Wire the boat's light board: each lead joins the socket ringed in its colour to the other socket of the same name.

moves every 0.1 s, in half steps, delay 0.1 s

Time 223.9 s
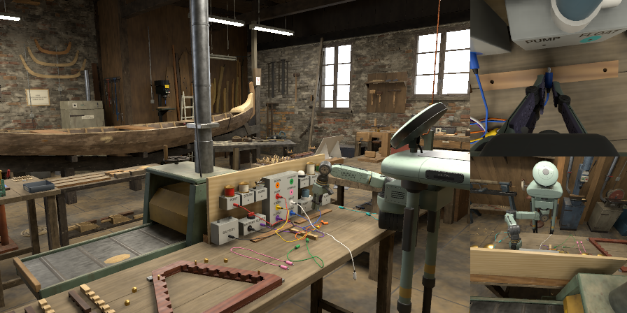C509 R613657754485597518576500565013e704617708

R488508513
R494502505502498499500
R498500501
hold
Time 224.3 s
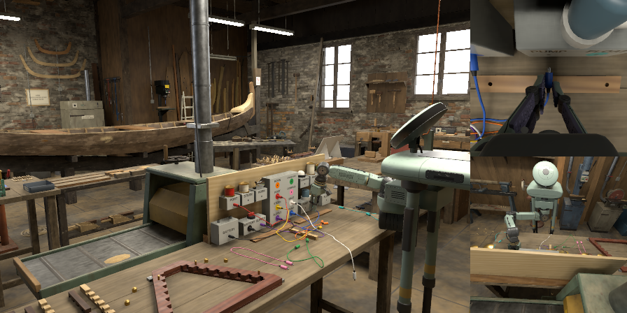C509 R611658755484597518573500568013e702618709

hold
hold
hold
hold
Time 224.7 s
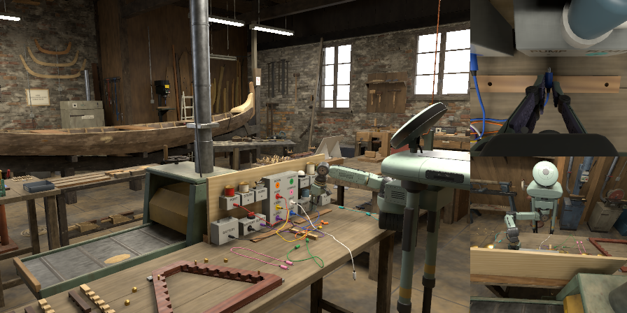C509 R612658755484597518573500568013e702618709

hold
hold
hold
hold
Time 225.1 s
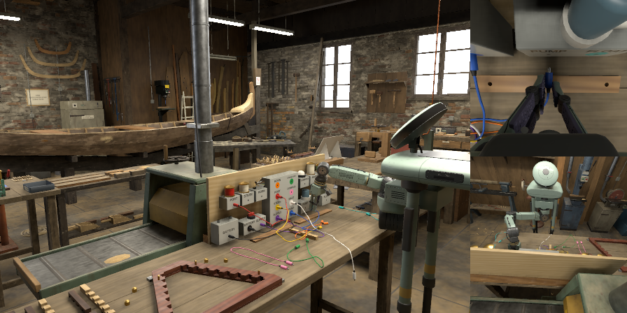C509 R612658755484597518573500568013e702618709

hold
hold
R497500503500498500500
R494502508500496500500
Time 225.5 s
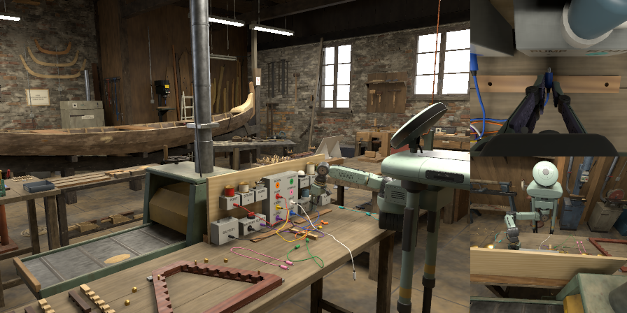C509 R611658756484597518573500568013e702618709

R488502513498494501500
R486502517498494501500
R486502515500496500500
R488500513
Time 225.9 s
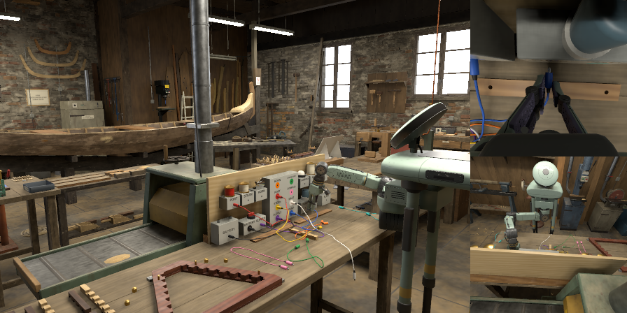C509 R609658758483597516571501571013e699618710

R489500512501498502500
R491500514
R489502515504500505500
R486502517507500505500
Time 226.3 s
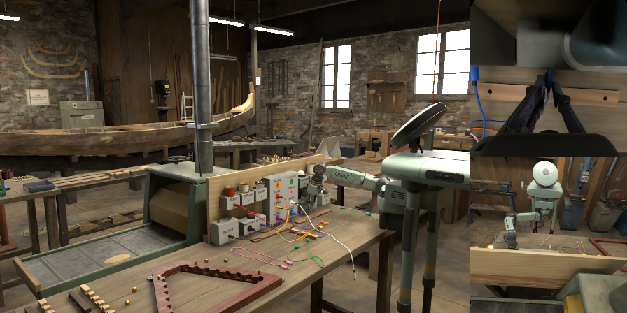C509 R607659761482597516570501572013e696619711

R484502519507500505500
R483502520
hold
hold
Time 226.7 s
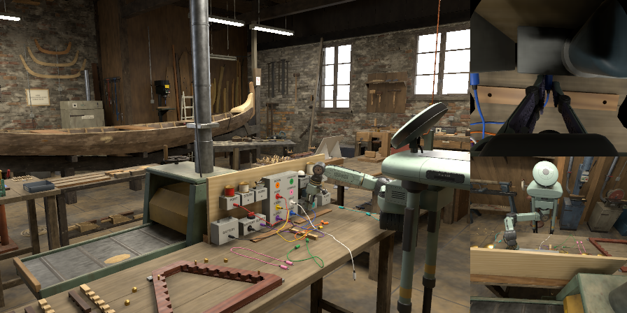C509 R606659762482597517569500572013e695620711

R495502507503502503500
R498500501500502500500
R500498500
Re502490499
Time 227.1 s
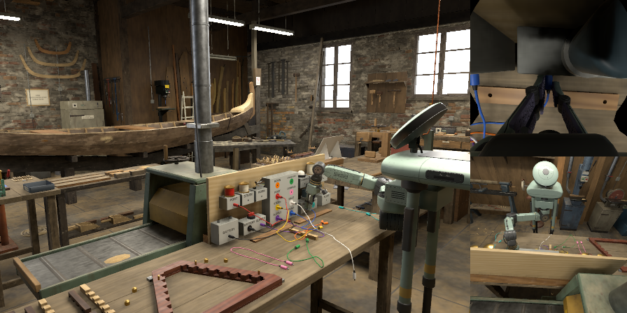C509 R606659762483597516570500572013e695619711

R500500500500500500500
hold
hold
R500500500500500500510
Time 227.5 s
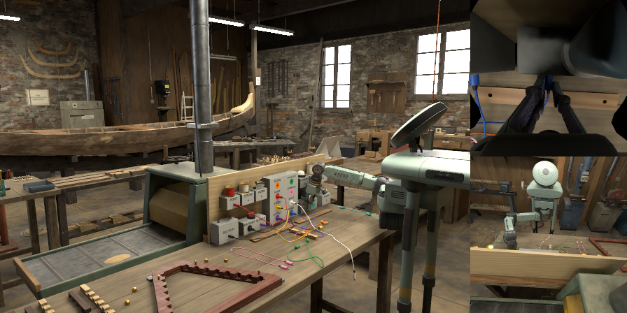C509 R606659762483597516570500572013e695618711

R500500500500500500506
hold
hold
R500496500500500500526
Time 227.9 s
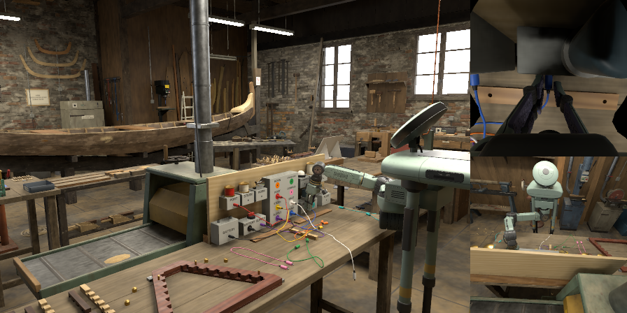C509 R606659762483597516570500572019e695618711

R503480497
R509464489
R529464469
R548472445e558488476
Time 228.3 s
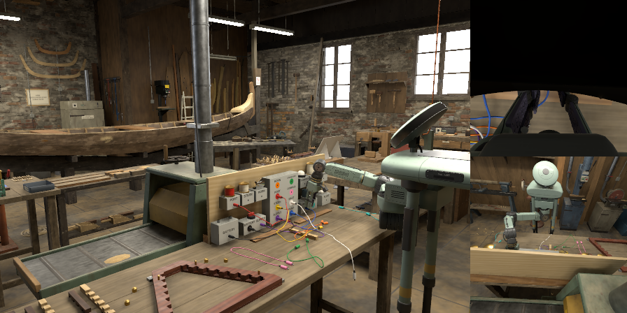C509 R607654760483597516570500572037e696617711

R564484415e581492465
R565492388e588500458
R547498362e574498460
R519500348e548492469
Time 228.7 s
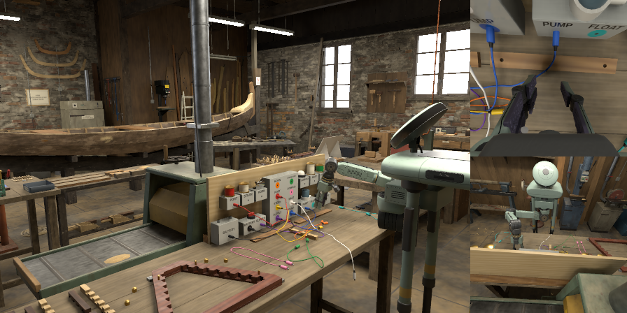C509 R620651741482597517570500571045e711615704

R488498355496496498500e514484488
R464498370496490498500e480480507
R448498381496476495500e456480522
R440498382495460494500e437484531
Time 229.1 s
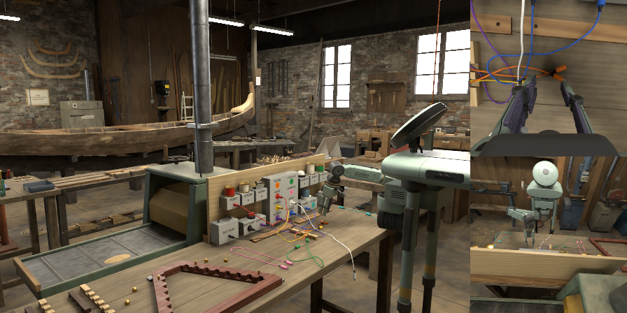C509 R615650709482597515564499577045e713611702

R437496385492442491500e421488537
R437496385491430489500e407492539
R437496388492426488500e394492536
R437498385495422488500e379490531
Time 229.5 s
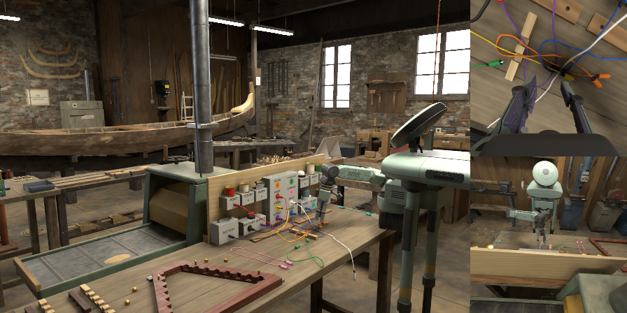C509 R602649685486599503523500597045e695608709

R438496389498424489500
R438498389499424487500
R433504402502428487500e357488503
R426510418502430490500e360490489
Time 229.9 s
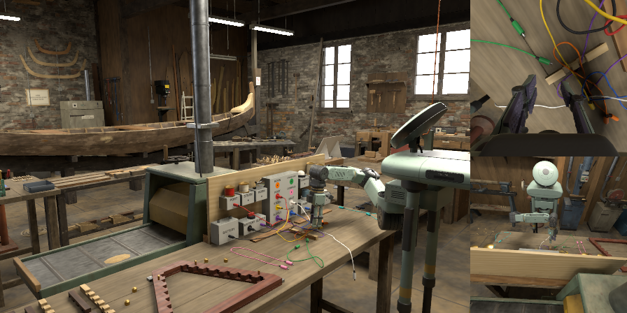C509 R591649665494600498475500597045e673606713

R417520450503440492500
R414530487503456495500
R426536522502476499500
R442534540500490500500
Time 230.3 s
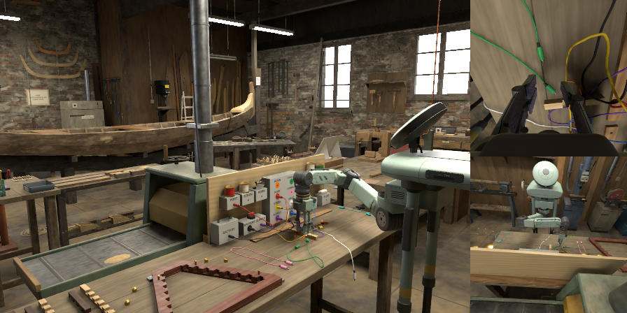C509 R572655657501600500439501579045e644608709

R460524540
R477516528
R489508515
hold
